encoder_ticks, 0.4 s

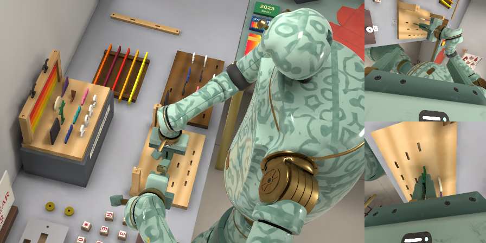R joints 18 19 -50 106 69 -125 12, 318 -100 59, 0 0 -100, 100 -9 0, 5. L joints 32 62 -40 128 125 -75 60, 314 140 298, -9 -77 -64, -7 -63 77, 110. Torso joints 467. Base. Camera 269 944 1628, 1 -61 -80, -99 -13 9
2255,2267,1476,3251,2828,625,2190,5,2413,2755,1591,3502,3467,1193,2736,110,467,0,0,2048

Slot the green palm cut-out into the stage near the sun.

2254,2265,1472,3235,2810,649,2172,0,2414,2755,1591,3501,3468,1193,2736,110,467,0,0,2048
